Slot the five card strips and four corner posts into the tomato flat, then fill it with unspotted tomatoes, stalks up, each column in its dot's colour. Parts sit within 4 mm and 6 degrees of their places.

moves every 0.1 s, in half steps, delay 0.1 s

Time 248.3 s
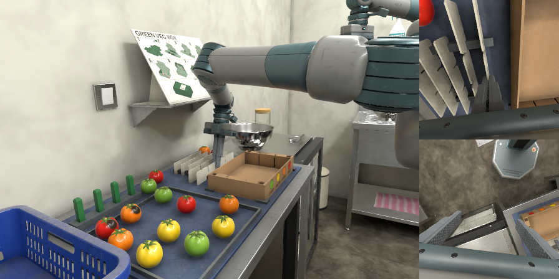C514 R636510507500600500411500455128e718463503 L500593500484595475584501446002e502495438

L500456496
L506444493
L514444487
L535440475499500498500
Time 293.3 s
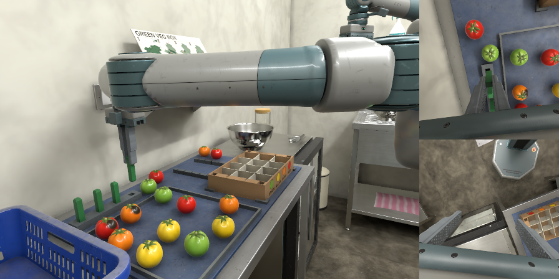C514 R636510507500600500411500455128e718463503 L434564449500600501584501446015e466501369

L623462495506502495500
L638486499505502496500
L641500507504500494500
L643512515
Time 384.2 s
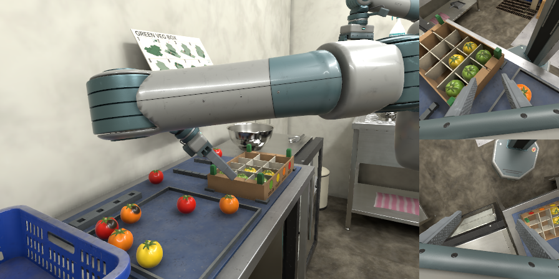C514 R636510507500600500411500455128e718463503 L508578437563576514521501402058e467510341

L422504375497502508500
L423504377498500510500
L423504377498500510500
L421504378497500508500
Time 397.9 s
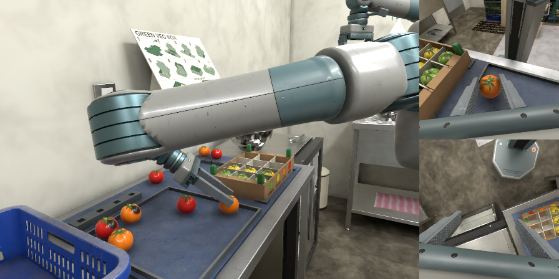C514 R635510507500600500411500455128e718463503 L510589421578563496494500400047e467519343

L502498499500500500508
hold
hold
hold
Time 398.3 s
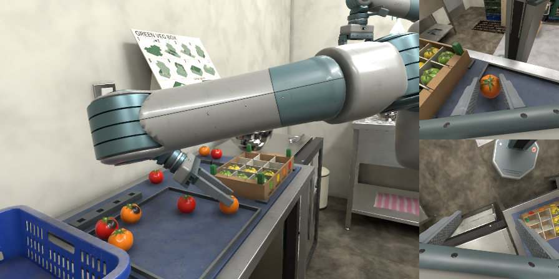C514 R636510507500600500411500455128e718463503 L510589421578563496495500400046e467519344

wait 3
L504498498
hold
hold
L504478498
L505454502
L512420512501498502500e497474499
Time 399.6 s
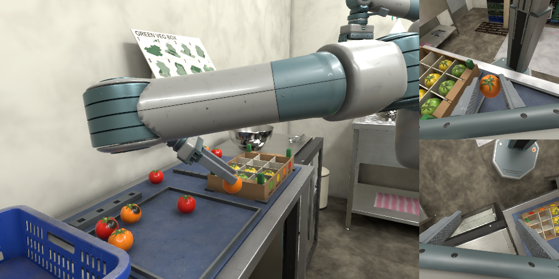C514 R636509507500600500411500455128e718463503 L515571428577563498498500400046e467514345

L581456597499488498500
L585474602502486499500
L585486602502484499500e500508588
L586496604502484499500e503510589
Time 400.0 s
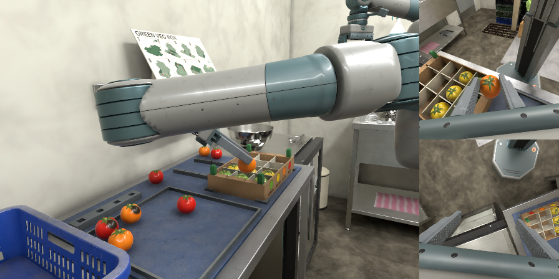C514 R635510507500600500411500455128e718463503 L529566445577563503505499400046e466515358

L586504604502484499500e507508598
L586512604502484499500
L584518603502486499500
L582522599500486500500
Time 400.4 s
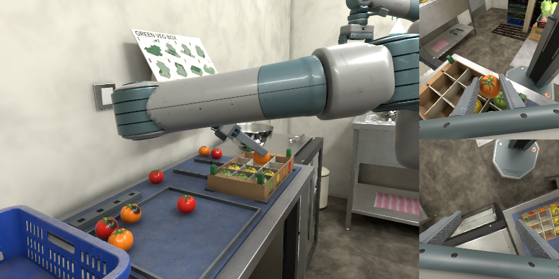C514 R636510507500600500411500455128e718463503 L543567462577563510513500401046e467517374

L577524593500486500500
L562520575501488502500
L546516554503492501500
L525508531
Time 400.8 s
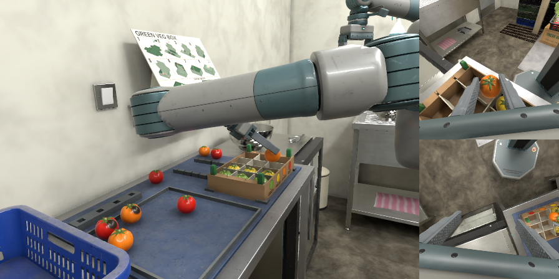C514 R636510508500600500411500455128e718463503 L555571476576563515519500402046e471520388

L512504512
L503500503500498500500
hold
hold
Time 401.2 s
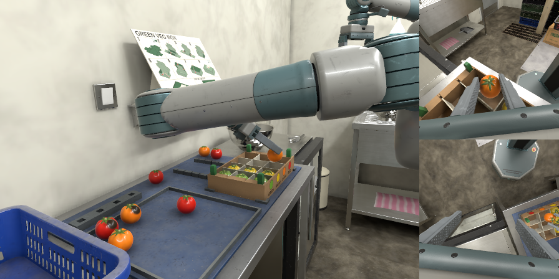C514 R636510507500600500411500455128e718463503 L556572478576563516521500402046e471520389

L499512498
L499528498
L499546498500498500500
L500550500e505524502
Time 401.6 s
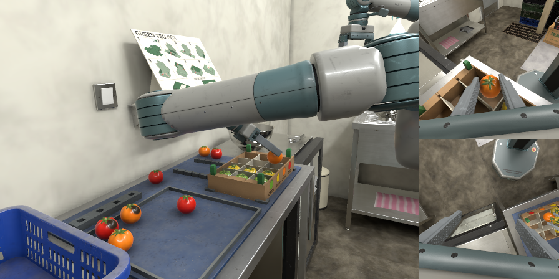C514 R636510507500600500411500455128e718463503 L556576478576563516521500402046e472522389

L500548500e506518508
L502542499
L501532497
L501522497
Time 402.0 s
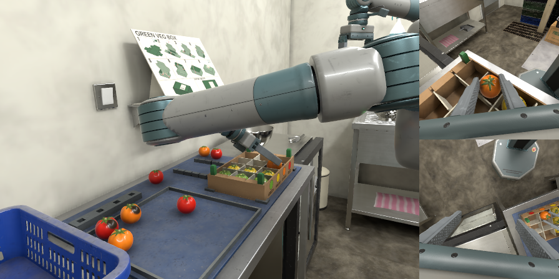C514 R636510507500600500411500455128e718463503 L556583478576563517521500402046e472525390

L501512497
hold
hold
hold
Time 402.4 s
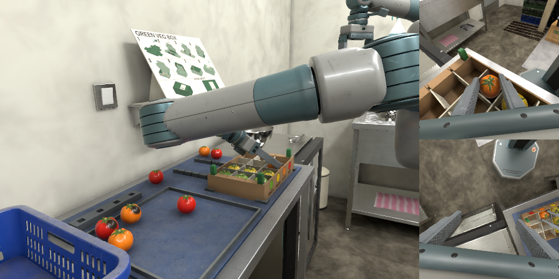C514 R636510507500600500411500455128e718463503 L556585478576563517522500402046e473526390

L501498497500500500510
L501498497500500500504
L501496497500500500497
L501482497
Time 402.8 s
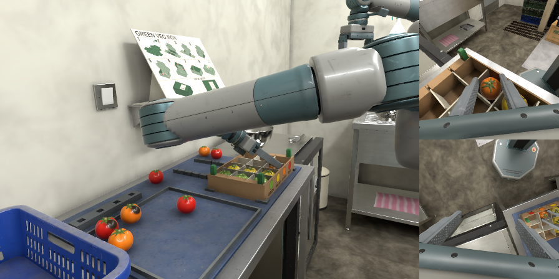C514 R636510507500600500411500455128e718463503 L556585478576563517522500402053e473526390

L496464495500500500505
L478454479501500502500
L455458459500500504500
L427470434499500507500
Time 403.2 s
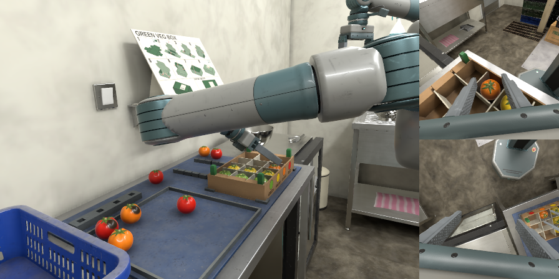C514 R636510508500600500411500455128e718463503 L553579476575564517522500402058e471523386

L408480417499500507500
L396492406497500508500e479476400
L393498404498502510500e483472398
L392502406498502510500
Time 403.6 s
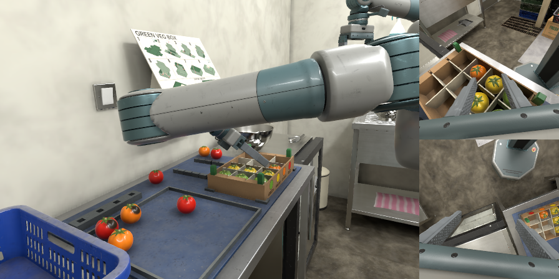C514 R636509507500600500411500455128e718463503 L536577461572567516522500402058e467518369

L392502406498502510500
L392502406498500510500
L394504405496500511500
L394504405496500511500
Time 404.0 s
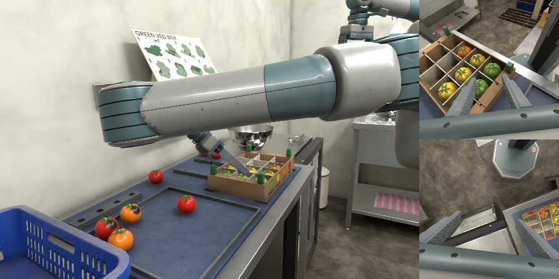C514 R636510507500600500411500455128e718463503 L517578446568572516522501402058e466515351

L394504405496500511500
L392504406498500510500
L394504405498502510500
L394504405498502510500
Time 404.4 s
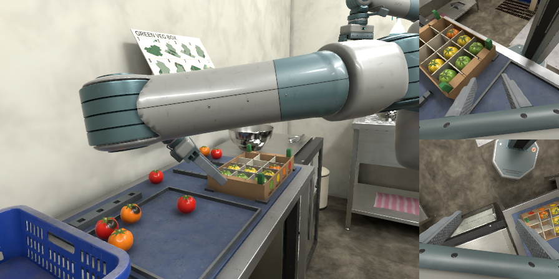C514 R636510507500600500411500455128e718463503 L499579430564575515522501402058e468512337

L395502407496502511500
L395502407496500511500
L394502405496500511500
L394504405496500511500
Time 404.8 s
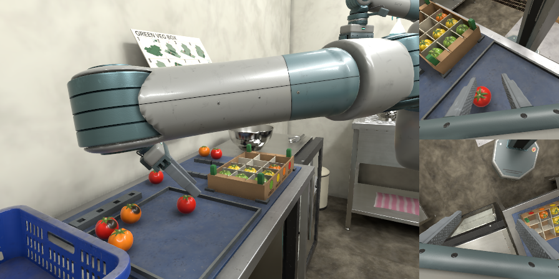C514 R635510507500600500411500455128e718463503 L480580414560579513522500402058e470510327

L394504405499500512500
L395504407499500512500
L394502405498500510500
L395502409496500511500
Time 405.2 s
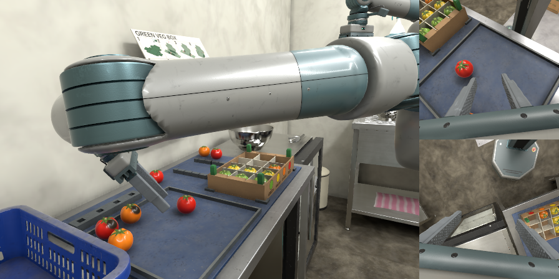C514 R635509507500600500411500455128e718463503 L462581398555582513522501402058e472508321

L400502414496500511500
L420502429
L440500446497502508500
L468500468
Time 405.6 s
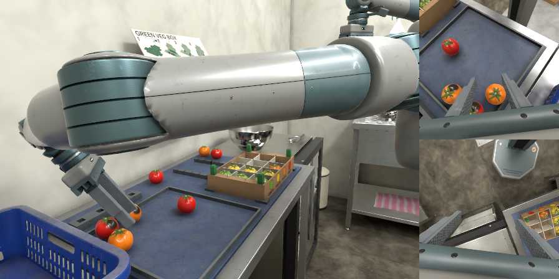C514 R635509507500600500411500455128e718463503 L446581385552585512522500402058e472507319

hold
hold
hold
L502518499
